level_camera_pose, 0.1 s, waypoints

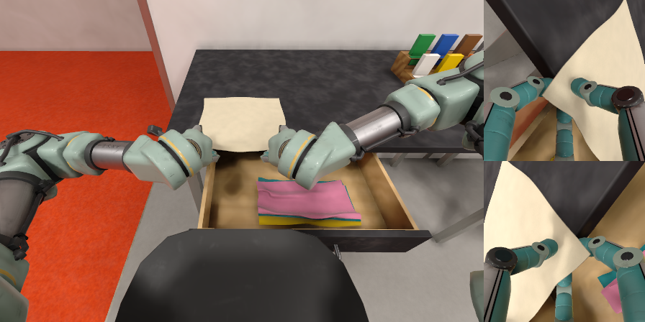R 101 401 400, 0 64 77, 0 77 -64, 22, tips 0 -16 147, 17 11 147, -19 10 147. L -108 401 401, 1 64 77, 0 -77 64, 17, tips 0 16 147, 14 -8 147, -15 -9 147. Base. Head 0 49. Camera 1208, 0 75 66, 100 0 0
R525600350500564577500577436022t500500500i500500500m500500500 L473600350501564577500423564017t500500500i500500500m500500500 B500500500 E500500

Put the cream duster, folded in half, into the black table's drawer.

R525599349501564577500577436004t500509500i492494500m509495500 L473599349500564577500423564000t500491500i492505500m509505500 E501500
